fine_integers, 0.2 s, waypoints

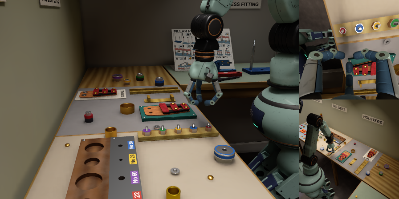R 287 149 86, 0 0 -100, 92 -39 1, 23, tips 0 -20 133, 17 10 132, -17 10 133. Base. Camera 355 945 379, 12 -93 -33, -99 -13 0
28716,14856,8600,26140,17316,26,2347,0,-1972,13278,1707,1007,13245,-1691,1005,13267,0,0,0

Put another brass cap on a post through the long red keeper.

28662,14907,8542,26131,17310,22,2328,0,-1920,13224,1669,990,13230,-1642,990,13207,-883,3095,0
